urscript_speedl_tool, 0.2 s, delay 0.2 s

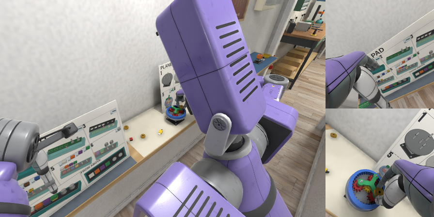R 121 566 769, 0 100 0, -76 0 65, 7, tips 9 31 124, 17 63 125, 7 43 69, -10 40 61. L -277 371 227, 0 100 0, 76 0 -65, 96, tips 15 12 123, 21 -106 124, 4 -106 125, -13 -107 122. Base. Camera 1544, 2 61 80, 100 -3 0

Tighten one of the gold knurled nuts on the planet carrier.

speedl(in_tool([-0.001, 0.001, 0.000, 0.01, 0.02, 0.37]), a=5) # right
rq_move(255) # right
set_thumb([0.007, -0.002, -0.002]) # right
set_index([0.000, 0.000, 0.000]) # right
set_middle([0.000, 0.000, -0.005]) # right
set_ring([0.000, 0.003, -0.005]) # right
speedl(in_tool([0.000, 0.000, 0.000, 0.00, 0.00, 0.00]), a=5) # left
rq_move(0) # left
set_thumb([0.000, 0.000, 0.000]) # left
set_index([0.000, 0.000, 0.000]) # left
set_middle([0.000, 0.000, 0.000]) # left
set_ring([0.000, 0.000, 0.000]) # left
set_base([0.000, 0.000, 0.00])
